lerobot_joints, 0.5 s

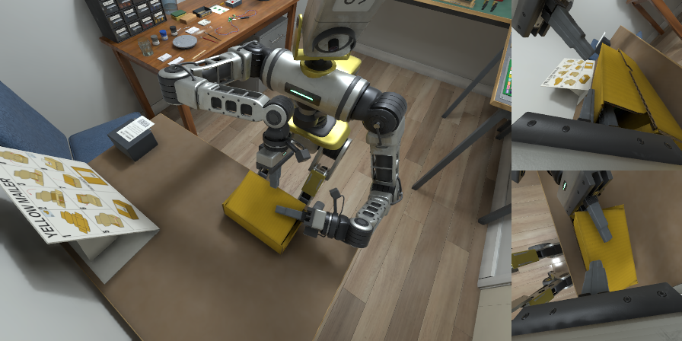R joints 100 10 -83 113 -95 86 14, 344 69 143, 25 20 -95, 97 -3 25, 0. L joints -1 27 4 120 101 -70 52, 383 119 92, 27 -96 -12, -36 1 -93, 10. Torso joints 312. Base. Camera 645 219 691, -46 -33 -83, -59 81 1
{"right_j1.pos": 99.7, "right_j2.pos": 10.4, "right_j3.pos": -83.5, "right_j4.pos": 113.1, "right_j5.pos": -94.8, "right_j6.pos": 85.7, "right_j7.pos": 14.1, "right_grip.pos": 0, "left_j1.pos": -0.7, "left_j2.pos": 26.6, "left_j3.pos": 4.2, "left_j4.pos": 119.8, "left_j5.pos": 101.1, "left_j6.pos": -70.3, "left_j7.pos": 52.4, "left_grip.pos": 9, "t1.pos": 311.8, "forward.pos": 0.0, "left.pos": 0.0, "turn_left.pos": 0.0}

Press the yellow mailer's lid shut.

{"right_j1.pos": 95.8, "right_j2.pos": 12.5, "right_j3.pos": -84.8, "right_j4.pos": 109.0, "right_j5.pos": -93.9, "right_j6.pos": 83.5, "right_j7.pos": 7.4, "right_grip.pos": 0, "left_j1.pos": -1.1, "left_j2.pos": 27.3, "left_j3.pos": 5.9, "left_j4.pos": 119.6, "left_j5.pos": 102.9, "left_j6.pos": -71.1, "left_j7.pos": 51.8, "left_grip.pos": 20, "t1.pos": 311.7, "forward.pos": -0.1, "left.pos": 0.0, "turn_left.pos": 0.0}
